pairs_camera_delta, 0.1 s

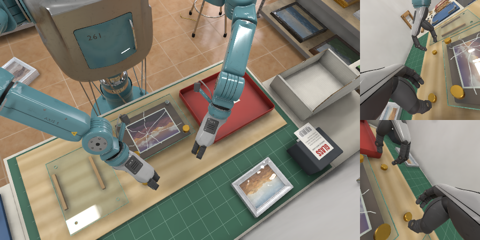R -109 168 685, -7 45 89, 82 54 -21, 44, tips 15 18 124, 24 76 126, 7 77 126. L 68 78 741, -6 44 89, 36 -83 43, 43, tips 14 -17 124, 24 -76 125, 6 -76 125. Base. Camera 768, 6 -45 -89

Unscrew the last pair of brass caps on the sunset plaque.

R: position x=-4 y=-17 z=-10 rotation rx=-1.2 ry=+8.7 rz=+17.4 grip=+1 thumb thumb_x=+0 thumb_y=+0 thumb_z=+0 index index_x=+0 index_y=+0 index_z=+0 middle middle_x=+0 middle_y=+0 middle_z=+0 | L: position x=-6 y=-17 z=-10 rotation rx=-1.4 ry=+9.8 rz=+19.7 thumb thumb_x=+0 thumb_y=+0 thumb_z=+0 index index_x=+0 index_y=+0 index_z=+0 middle middle_x=+0 middle_y=-1 middle_z=+0 | base forward=+0 left=+0 turn_left=+0.0
